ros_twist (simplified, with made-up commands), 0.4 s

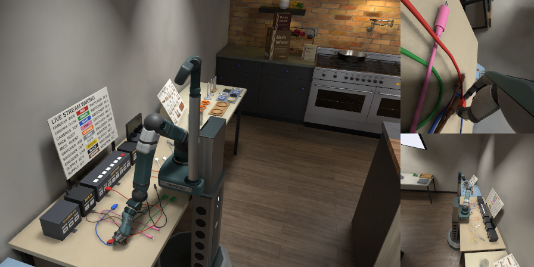R 188 544 866, 59 35 -73, -52 86 -1, 11, tips 15 28 124, 15 65 126, 7 44 74. Base. Camera -531 1453 2043, 29 -83 -48, -94 -34 3

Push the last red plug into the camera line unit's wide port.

twist: {linear: {x: 0.000, y: 0.000, z: 0.000}, angular: {x: 0.00, y: 0.00, z: 0.00}}
gripper: {position: 0.000}
thumb: {thumb_x: 0.001, thumb_y: 0.017, thumb_z: -0.003}
index: {index_x: 0.002, index_y: -0.021, index_z: -0.005}
middle: {middle_x: 0.000, middle_y: 0.000, middle_z: 0.000}
cmd_vel: {linear: {x: 0.000, y: 0.000}, angular: {z: 0.000}}
